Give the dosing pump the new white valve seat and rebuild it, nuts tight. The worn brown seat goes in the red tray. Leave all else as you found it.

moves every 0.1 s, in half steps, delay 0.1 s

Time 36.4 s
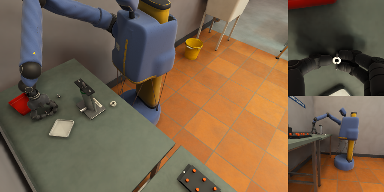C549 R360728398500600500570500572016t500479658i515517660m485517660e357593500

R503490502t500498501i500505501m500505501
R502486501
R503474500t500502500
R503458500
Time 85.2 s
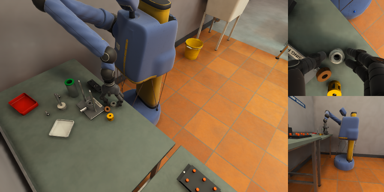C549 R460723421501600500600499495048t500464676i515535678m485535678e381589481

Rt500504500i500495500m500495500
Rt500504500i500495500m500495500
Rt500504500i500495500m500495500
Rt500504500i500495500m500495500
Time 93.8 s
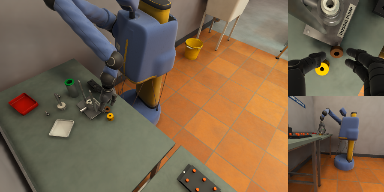C549 R453715407485599507542500591048t500464677i515535678m485535678e397586474

R497534505
R498524503
R499510502
R500502503
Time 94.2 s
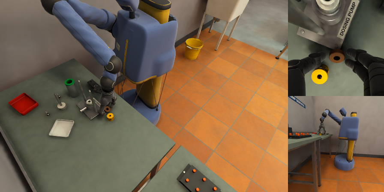C549 R452722408485599507542500591048t500464677i515535678m485535678e396590473

hold
Rt500504500i500496500m500495500
Rt500505500i500495500m500494500
Rt500505500i500495500
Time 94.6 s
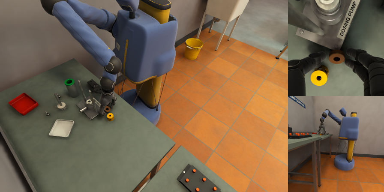C549 R452722408485599507542500591044t500466677i515533678m485532678e396590473

Rt500505500i500495500m500494500
Rt500505500i500495500m500494500
Rt500505500i500495500m500494500
Rt500500499i500495500m500500499
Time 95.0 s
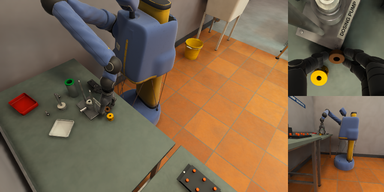C549 R452722408485599507542500591033t500471677i515528678m485527679e396590473

Rt500505498i500497499m500496498
Rt500510497i500494498m500492498
Rm500492498
hold
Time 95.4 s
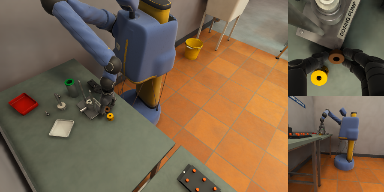C549 R452722408485599507542500591032t500472676i515526678m485526678e396590473

hold
R502488501
R502476501
R502458501
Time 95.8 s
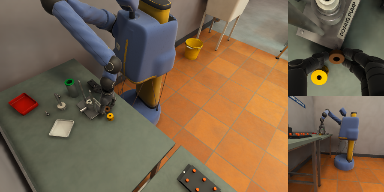C549 R452721408485599507542500591031t500472676i515526678m485526678e396589473

R500440500
R500416500
R502396501e517442539
R502388501e523436543
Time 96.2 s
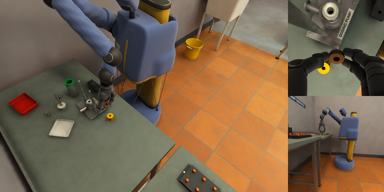C549 R452707408485599507542500591031t500472676i515526678m485526678e397583477

R502384501t500510497i500493498m500492498
R500384500t500511496i500492497m500491497
R499386502500502500500t500513496i500491497m500490497
R489388502500504500500
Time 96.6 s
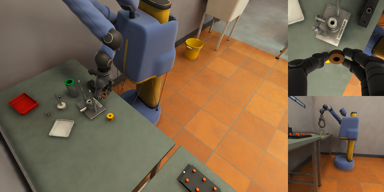C549 R452680408485599506542500591031t500473676i515526678m485526678e402567489

R476394503499508502500e524448549
R459414503497514500500e524444559
R440440504494520501500e521444567
R417472507492526501500e489462561
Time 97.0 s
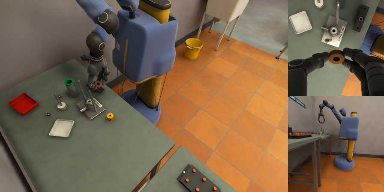C549 R444663408486599506551502586030t500473676i515526678m485526678e407556502

R401498508490532500500e447492543
R395518506488534499500e418516530
R392526507488534499500e411526528
R394528508489534502500
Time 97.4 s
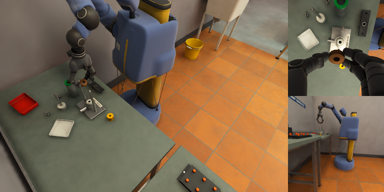C549 R425665409487599502567507574030t500473676i515526678m485526678e397555508

R394526508489536502500
R397526507488536499500
R395528506490534497500
R395528506490534497500e426532531
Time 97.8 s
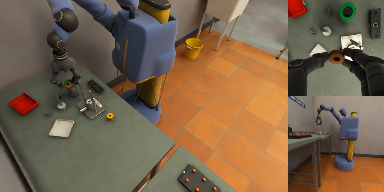C549 R402671410488599497584511553030t500473676i515526678m485526678e379561515

R395528506488534499500
R395526506488534499500
R395528506491534499500
R393526505490534497500
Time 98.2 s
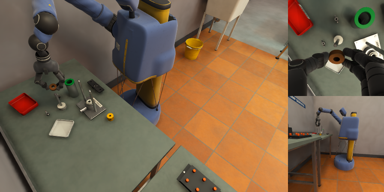C549 R376678411489599493595512527030t500473676i515526678m485526678e361571523

R396526505490534497500e442540533
R394526508491536496500e445540532
R396526505491534496500e448542529
R396528505491534496500e448544529
